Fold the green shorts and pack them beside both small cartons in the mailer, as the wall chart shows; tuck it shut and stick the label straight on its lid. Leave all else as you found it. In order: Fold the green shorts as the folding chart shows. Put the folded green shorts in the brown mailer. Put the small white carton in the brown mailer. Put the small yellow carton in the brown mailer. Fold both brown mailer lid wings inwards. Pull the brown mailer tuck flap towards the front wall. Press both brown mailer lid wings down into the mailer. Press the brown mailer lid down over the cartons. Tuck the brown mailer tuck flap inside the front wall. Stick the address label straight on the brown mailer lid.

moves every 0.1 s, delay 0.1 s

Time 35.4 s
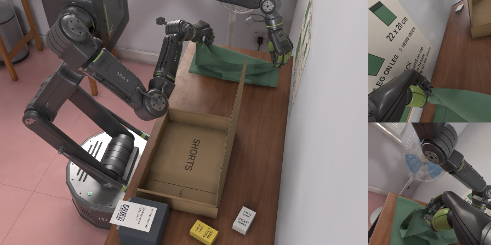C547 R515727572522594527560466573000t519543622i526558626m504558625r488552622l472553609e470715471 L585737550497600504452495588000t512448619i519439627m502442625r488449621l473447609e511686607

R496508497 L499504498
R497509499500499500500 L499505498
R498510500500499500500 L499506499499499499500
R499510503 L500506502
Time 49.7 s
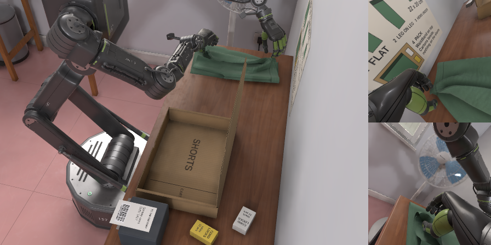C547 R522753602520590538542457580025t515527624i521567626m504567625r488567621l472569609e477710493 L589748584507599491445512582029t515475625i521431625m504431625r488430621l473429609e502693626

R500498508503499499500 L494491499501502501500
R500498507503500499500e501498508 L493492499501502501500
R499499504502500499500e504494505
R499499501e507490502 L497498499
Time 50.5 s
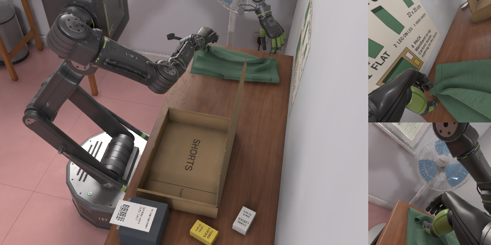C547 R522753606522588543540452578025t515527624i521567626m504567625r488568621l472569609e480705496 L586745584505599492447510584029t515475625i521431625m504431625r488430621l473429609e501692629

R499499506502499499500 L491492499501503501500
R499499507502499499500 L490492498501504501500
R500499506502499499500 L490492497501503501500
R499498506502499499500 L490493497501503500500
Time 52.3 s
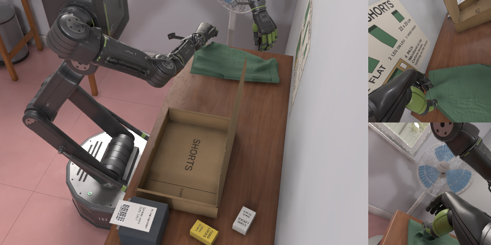C547 R523752615523583551535444575025t515527624i521567626m504567625r488568621l472569609e477707504 L576738583502600495457505590029t515475625i521431625m504431625r488430621l473429609e498691635

R496492500
R495491499499500500500
R496490499
R496489499499500500500
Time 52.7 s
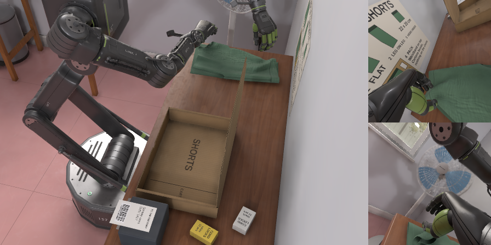C547 R521749615523584550535445576025t515527624i521567626m504567625r488568621l472569609e478706502 L576738583502600495457505590029t515475625i521431625m504431625r488430621l473429609e498691635

R497489499498500501500
R498488498497500501500t500498500i500502499m500502500r500502500l500502500
R497487495497501502500e507492496
R498487490496503503500t500497500i500504500m500503500r500503500l500503500e504497492 Le501497500
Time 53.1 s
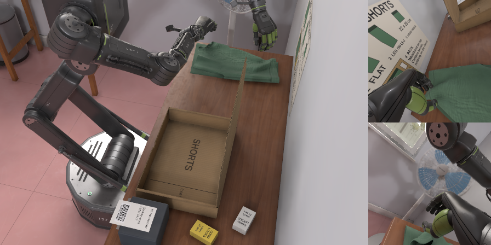C547 R521744615522585547536448578027t515526624i521567625m504568625r488569621l472570609e480703501 L576738583502600495457505590029t515475625i521431625m504431625r488430621l473429609e498691635

R497487485495505503500e504497489
R497486480494507504500t500497500i500503500m500503500r500503500l501503500e505496487
R497488476493508505500
R497488474492509505500t500498500i500502500m500502500r500502500l500502500
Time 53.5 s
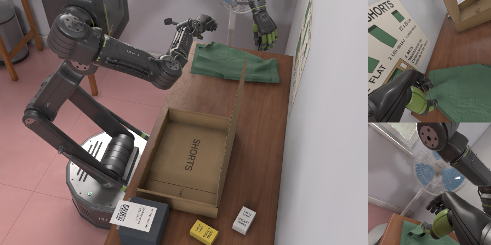C547 R520739607521590538546457578033t515523624i521571625m504571625r488572622l473574609e482702496 L576738583502600495457505590029t515475625i521431625m504431625r488430621l473429609e498690635

R497490473492510505500
R498490473492510505500t500498500i500502500m500502500r500502500l500502500
R498491474492509505500
R498493477493508505500m500502500l500502500
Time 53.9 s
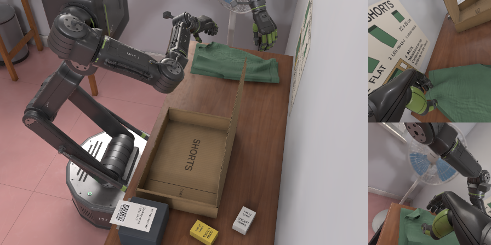C547 R519735593518596522562472573038t514521624i521573625m504573625r488574622l473576609e484699488 L576738583502600495457505590029t515475625i521431625m504431625r488430621l473429609e498690635

R499495481494507504500t501499500
R499495485496505503500e504492496
R499496492498503502500
hold
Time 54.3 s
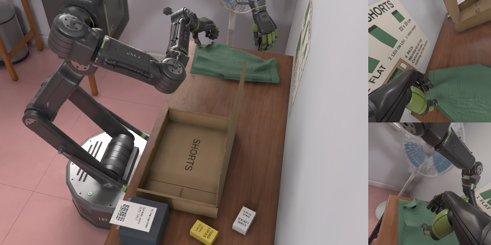C547 R519733587514598515569479570039t515520624i521574625m504575625r488575622l472577609e486697486 L576738583502600495457505590029t515475625i521431625m504431625r488430621l473429609e498690635

hold
R499499496500501500500t500499500i500501500m500501500r500501500l500501500 L499499501500499501500t500501500i500499500m500499500r500499500l500499500
R500499491500502501500t500497500i500503500m500502500r500502500l500502500 L499498503499498501500t500503500i500497500m500497500r500497500l500497500
R501499488501504502500r500502500 L498498504499497501500
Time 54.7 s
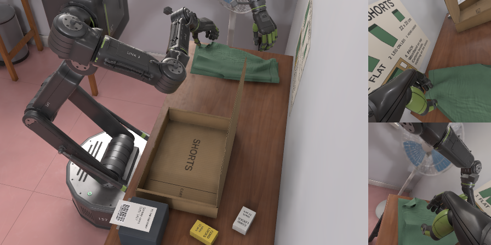C547 R519734585514598514570480568041t515519624i521575625m504576625r488575622l472578609e486697485 L576738583501600495456506590032t515476625i521430625m504429625r488429621l472427609e498690636

R501499487501504502500t500497500i500503500m500503500r500503500l500503500 L498499505499496502500t500504500i500496500m500497500r500496500l500496500
R502500485501505503500m500502500 L498499507499495502500m500498500
R503501484500506503500t500497500i500503500m500503500r500504500l500503500 L497499508499495502500t500504500i500496500m500496500r500496500l500496500
R503500484500505503500 L496499508499495502500
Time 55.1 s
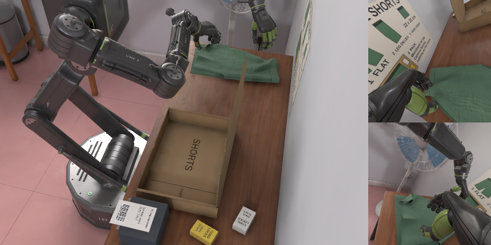C547 R521734579511598515576482562047t515516624i521578625m504578625r488579622l472581609e485698480 L576739587499600493450505586040t515480624i521426625m504426625r488425622l472423609e496690638

R504500483501506503500t500496500i500504500m500504500r500504500l500504500 L496499508499494502500t500505500i500495500m500495500r500496500l500495500
R506501483501507503500 L495498508499493502500r500497500
R507502484500507503500t500495500i500504500m500504500r500504500l500504500 L494498507499493502500t500505500i500496500m500496500r500496500l500496500
R509502487500507503500 L493500506499493501500t500504500i500497500m500497500r500496500l500497500
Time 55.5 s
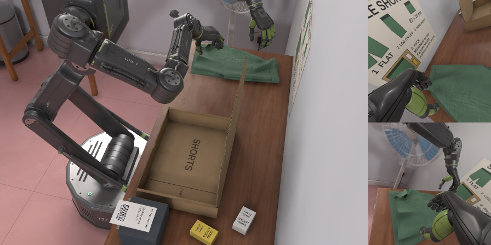C547 R523735573508599515582485555054t515512624i521582625m504582625r487582622l472585609e484699477 L574738590497600491442505582048t515485625i521421625m504421625r488421622l472419609e494690641

R511502490500507503500i500502500m500502500 L492500505499493501500t500504500i500497500m500497500r500496500l500497500
R514503493500508503500e502497503 L489500504499492501500
R517504495499508502500i500501500m500501500r500501500l500501500 L486502503500491500500t500502500i500498500m500498500r500498500l500498500
R520506495499508502500 L483504504501490500500
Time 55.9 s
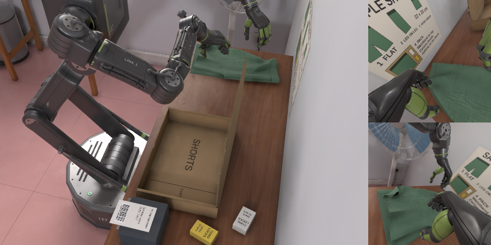C547 R530737569505599513589490544060t515509624i521584625m504584625r487585622l472587609e484698477 L570740592497599489432505573056t514489625i521418625m504418625r487417622l472415609e488689647

R522508494499509503500t500499500i500501500m500501500r500501500e505492509 L481505505500489500500t501502500i500498500m500498500r500498500l500498500
R524510494499510502500e509484509 L480506505500488500500
R524510494499509502500i500501500r500501500e508486511 L480507505500489500500t500502500i500498500m500498500r500498500
R522511495499508502500e504494513 L480508504500490500500r500499500
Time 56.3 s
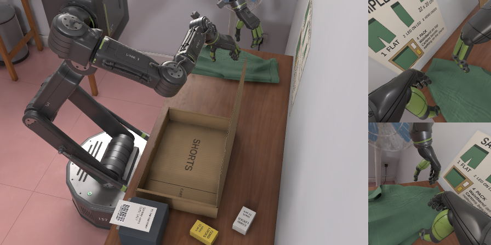C547 R541741566502599511595494531061t515509624i521585625m504585625r487586622l472588609e487694481 L561743595498599489420505560060t515491625i521416625m504416625r487415622l472413609e480687655

R520511495499507501500t500499500m500501500l501501500 L482508504501492500500t500502500i500498500m500498500r500499500l500499500
R515511496500505500500 L486508503501494500500r500499500
R510511497500503500500 L490508502500495500500
R506510498500502500500 L493508500
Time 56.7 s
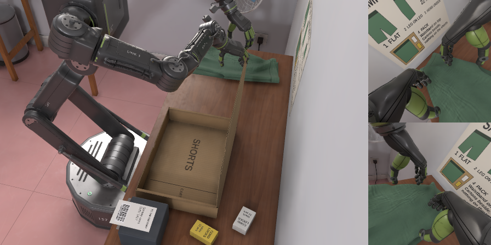C547 R548747565501599510597496524063t515508624i521585625m504586625r487586622l473589609e487694485 L555747596500599489414505551063t515492625i521414625m504414625r487414622l472411609e475686659

R502509499 L496508499
R500509499 L497508499
R499509499 L498508500
R499508499 L498508500
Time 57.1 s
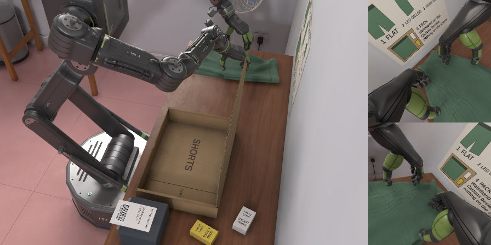C547 R549752565501599510597496523063t515508624i521585625m504586625r487586622l473589609e486696487 L554751596500599489414505551064t515493625i521414625m504414625r487414622l472412609e475687658

R499507499 L498508499
R499507499 L499507499
R499507500 L499507500
R499506500 L499506500
